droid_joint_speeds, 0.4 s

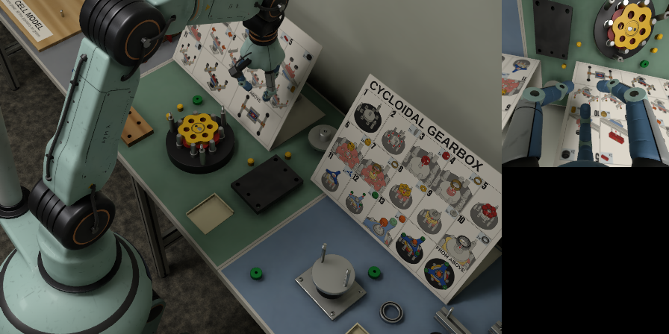R joints -7 15 95 -1 62 -65, 472 59 209, -1 0 -100, 31 95 0, 41, tips 0 -28 147, 25 14 147, -25 14 147. Torso joints 270. Base. Camera -164 -708 1265, 37 46 -81, 78 -62 0

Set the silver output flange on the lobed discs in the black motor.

[0.30, 0.42, -0.88, 0.06, 0.46, 0.15, 0.71, 0.000, 0.000, 0.000, 0.000, 0.000, 0.000, 0.000, 0.000, 0.000, 0.000, 0.000, 0.000, 0.000]
